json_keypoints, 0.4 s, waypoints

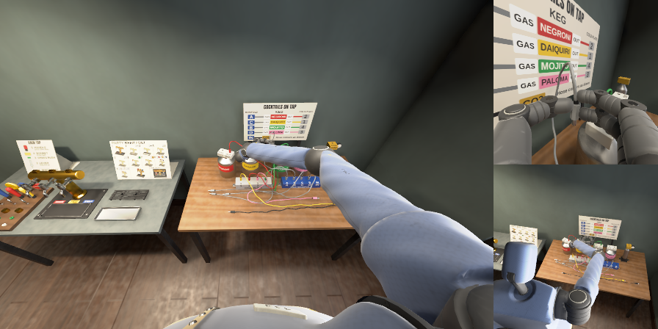R 1064 -247 274, 56 -83 -4, -82 -56 3, 5, tips 0 -15 157, 15 10 161, -15 15 160. Base. Camera 143 -10 970, 71 -5 -70, -8 -100 0
{"arm": {"points": [996.3, -147.7, 279.6, 1074.2, -239.7, 274.0, 1053.5, -253.8, 274.8], "thumb": [0.0, -15.0, 157.1], "index": [15.2, 9.9, 160.9], "middle": [-15.2, 15.3, 159.7]}, "base": [0.0, 0.0, 0.000]}

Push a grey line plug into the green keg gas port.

{"arm": {"points": [990.8, -176.4, 265.3, 1067.0, -269.5, 259.7, 1050.6, -280.9, 260.3], "thumb": [0.0, 0.0, 148.3], "index": [15.2, -5.4, 151.4], "middle": [-15.2, 2.2, 152.6]}, "base": [0.0, 0.1, 0.000]}
